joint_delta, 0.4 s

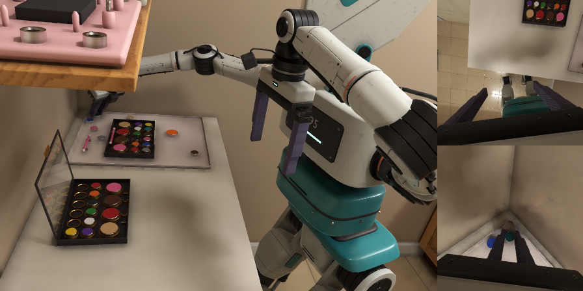R joints 94 61 -117 44 -100 53 56, 546 -754 27, 25 -51 -83, -90 -44 0, 25. L joints 126 25 -79 109 -50 102 -89, 291 64 293, 0 0 -100, 0 -100 0, 128. Torso joints 301. Base. Camera 713 643 683, -40 -78 -49, -91 40 11

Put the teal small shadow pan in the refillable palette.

R576547494640431560555475 B500500500
